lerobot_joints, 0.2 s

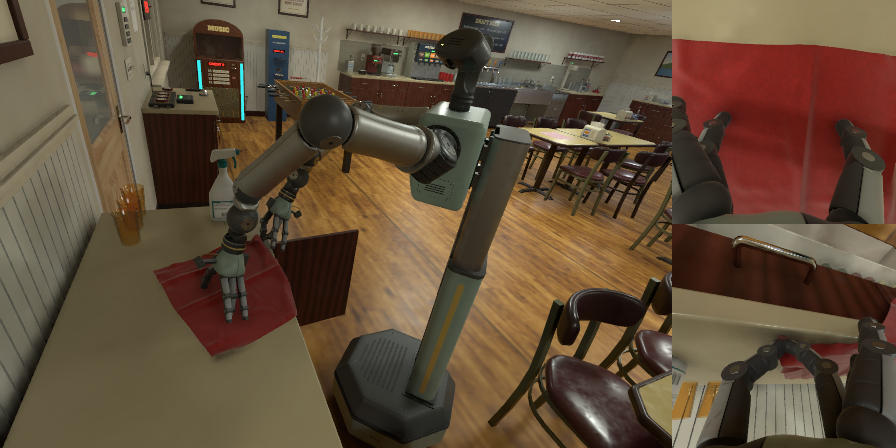R joints 90 -13 -117 69 -33 -3 21, 550 273 918, 23 50 -84, -91 42 0, 0, tips 0 -6 145, 23 86 141, 0 4 148, -23 88 141. L joints -49 124 6 99 -43 -6 -80, 476 596 916, 13 33 -94, 92 -38 0, 124, tips 0 72 144, 23 -102 129, 0 -70 147, -23 -103 129. Torso joints 791. Camera -28 1111 1562, 31 -81 -49, -90 -41 11
{"right_j1.pos": 90.2, "right_j2.pos": -12.8, "right_j3.pos": -116.8, "right_j4.pos": 69.4, "right_j5.pos": -33.4, "right_j6.pos": -2.8, "right_j7.pos": 21.1, "right_grip.pos": 0, "right_thumb_x.pos": 0.0, "right_thumb_y.pos": -6.0, "right_thumb_z.pos": 144.8, "right_index_x.pos": 23.0, "right_index_y.pos": 86.5, "right_index_z.pos": 141.3, "right_middle_x.pos": 0.0, "right_middle_y.pos": 4.2, "right_middle_z.pos": 147.7, "right_ring_x.pos": -23.0, "right_ring_y.pos": 87.5, "right_ring_z.pos": 140.9, "left_j1.pos": -49.0, "left_j2.pos": 123.7, "left_j3.pos": 5.8, "left_j4.pos": 98.5, "left_j5.pos": -43.5, "left_j6.pos": -5.7, "left_j7.pos": -80.3, "left_grip.pos": 98, "left_thumb_x.pos": 0.0, "left_thumb_y.pos": 71.7, "left_thumb_z.pos": 144.3, "left_index_x.pos": 23.0, "left_index_y.pos": -102.3, "left_index_z.pos": 129.0, "left_middle_x.pos": 0.0, "left_middle_y.pos": -69.8, "left_middle_z.pos": 147.0, "left_ring_x.pos": -23.0, "left_ring_y.pos": -102.7, "left_ring_z.pos": 129.2, "t1.pos": 791.4}

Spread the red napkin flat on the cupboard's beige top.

{"right_j1.pos": 89.9, "right_j2.pos": -13.2, "right_j3.pos": -117.0, "right_j4.pos": 68.8, "right_j5.pos": -33.4, "right_j6.pos": -2.5, "right_j7.pos": 21.0, "right_grip.pos": 0, "right_thumb_x.pos": 0.0, "right_thumb_y.pos": 21.5, "right_thumb_z.pos": 127.2, "right_index_x.pos": 23.0, "right_index_y.pos": 83.4, "right_index_z.pos": 142.7, "right_middle_x.pos": 0.0, "right_middle_y.pos": -39.1, "right_middle_z.pos": 113.2, "right_ring_x.pos": -23.0, "right_ring_y.pos": 87.2, "right_ring_z.pos": 141.1, "left_j1.pos": -50.6, "left_j2.pos": 123.7, "left_j3.pos": 5.5, "left_j4.pos": 94.9, "left_j5.pos": -41.2, "left_j6.pos": -3.7, "left_j7.pos": -84.4, "left_grip.pos": 87, "left_thumb_x.pos": 0.0, "left_thumb_y.pos": 69.3, "left_thumb_z.pos": 145.6, "left_index_x.pos": 23.0, "left_index_y.pos": -102.1, "left_index_z.pos": 129.1, "left_middle_x.pos": 0.0, "left_middle_y.pos": -67.7, "left_middle_z.pos": 147.7, "left_ring_x.pos": -23.0, "left_ring_y.pos": -103.1, "left_ring_z.pos": 129.1, "t1.pos": 791.1}
